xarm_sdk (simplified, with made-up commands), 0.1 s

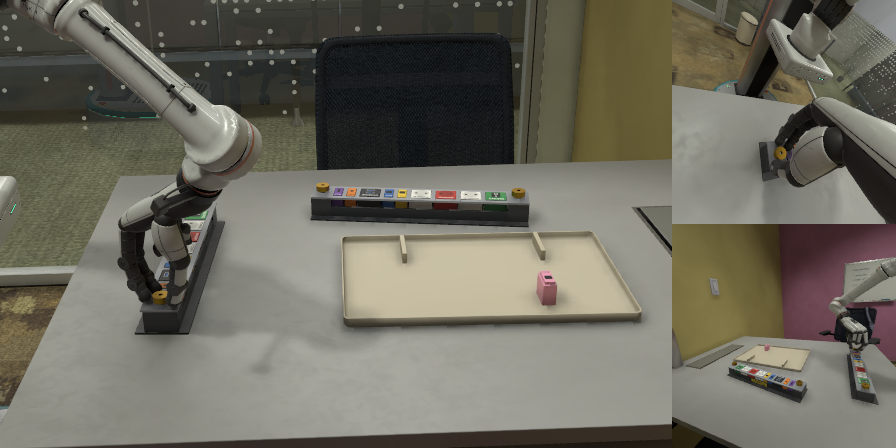R 477 -248 66, 0 1 -100, -75 66 0, 28, tips 21 42 177, 34 91 178, 9 91 178, -14 57 90, -31 55 82. Base. Camera 624 -1525 741, 9 91 -41, 99 -11 -2
arm.set_servo_cartesian([477.3, -247.8, 66.4, 179.9, 0.4, -131.5])
arm.set_gripper_position(172)
arm.move_thumb(21.3, 42.0, 176.7)
arm.move_index(33.6, 90.6, 177.7)
arm.move_middle(9.1, 91.1, 177.8)
arm.move_ring(-14.1, 57.1, 90.1)
arm.move_little(-30.6, 55.3, 81.5)
base.move(0.0, 0.0, 0.0)

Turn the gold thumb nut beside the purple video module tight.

arm.set_servo_cartesian([478.1, -247.0, 66.5, 179.7, -0.1, -108.5])
arm.set_gripper_position(175)
arm.move_thumb(21.4, 41.7, 176.7)
arm.move_index(33.6, 90.7, 177.7)
arm.move_middle(9.0, 91.3, 177.8)
arm.move_ring(-14.1, 57.0, 92.7)
arm.move_little(-29.6, 55.3, 84.5)
base.move(0.1, 0.0, 0.0)
